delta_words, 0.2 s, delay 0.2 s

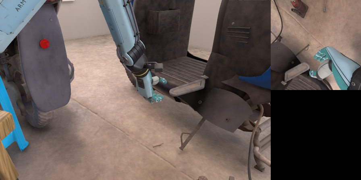R 100 380 838, 66 37 65, -26 93 -26, 45, tips 14 17 125, 21 77 125, 4 76 125, -13 78 121, -27 80 109. Camera 744, -1 41 91, 100 1 0

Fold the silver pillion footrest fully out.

R left 15 up 10 near 11 tipaway 0 open 15t501492500i500507500m500508500r500507500l500506500
